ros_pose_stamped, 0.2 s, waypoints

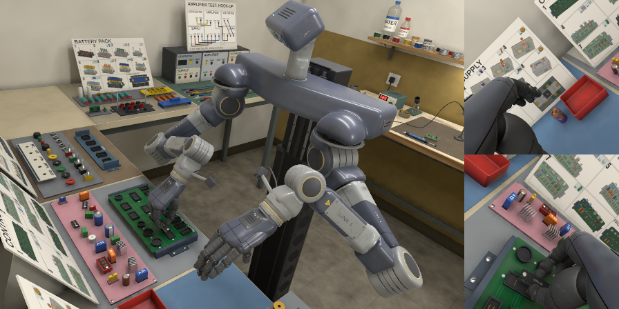R 399 -65 57, -2 -1 -100, 100 1 -2, 3, tips 15 34 124, 16 58 126, 7 44 64, -10 42 57, -22 41 52. L 440 236 191, 19 -4 -98, -96 20 -20, 96, tips 15 12 123, 21 -106 124, 4 -106 125, -13 -107 122, -28 -104 102. Base. Camera 832 599 741, -62 -62 -48, -75 64 14
right_pose: {position: {x: 0.3988, y: -0.0645, z: 0.0567}, orientation: {x: -0.705, y: -0.710, z: 0.011, w: 0.003}}
right_gripper: {position: 0.0027}
right_thumb: {thumb_x: 0.0150, thumb_y: 0.0336, thumb_z: 0.1241}
right_index: {index_x: 0.0157, index_y: 0.0584, index_z: 0.1257}
right_middle: {middle_x: 0.0065, middle_y: 0.0441, middle_z: 0.0642}
right_ring: {ring_x: -0.0104, ring_y: 0.0415, ring_z: 0.0574}
right_little: {little_x: -0.0220, little_y: 0.0408, little_z: 0.0521}
left_pose: {position: {x: 0.4402, y: 0.2359, z: 0.1913}, orientation: {x: -0.629, y: 0.771, z: -0.076, w: 0.062}}
left_gripper: {position: 0.0960}
left_thumb: {thumb_x: 0.0151, thumb_y: 0.0120, thumb_z: 0.1231}
left_index: {index_x: 0.0211, index_y: -0.1057, index_z: 0.1242}
left_middle: {middle_x: 0.0040, middle_y: -0.1062, middle_z: 0.1253}
left_ring: {ring_x: -0.0125, ring_y: -0.1069, ring_z: 0.1215}
left_little: {little_x: -0.0281, little_y: -0.1044, little_z: 0.1022}
base: {forward: 0.0000, left: 0.0000, turn_left: 0.000}

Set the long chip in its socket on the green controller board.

right_pose: {position: {x: 0.3923, y: -0.0563, z: 0.0473}, orientation: {x: -0.707, y: -0.707, z: 0.011, w: 0.007}}
right_gripper: {position: 0.0006}
right_thumb: {thumb_x: 0.0160, thumb_y: 0.0413, thumb_z: 0.1221}
right_index: {index_x: 0.0166, index_y: 0.0510, index_z: 0.1226}
right_middle: {middle_x: 0.0064, middle_y: 0.0441, middle_z: 0.0640}
right_ring: {ring_x: -0.0106, ring_y: 0.0417, ring_z: 0.0573}
right_little: {little_x: -0.0216, little_y: 0.0408, little_z: 0.0519}
left_pose: {position: {x: 0.4402, y: 0.2359, z: 0.1912}, orientation: {x: -0.629, y: 0.771, z: -0.076, w: 0.062}}
base: {forward: 0.0000, left: -0.0001, turn_left: 0.000}
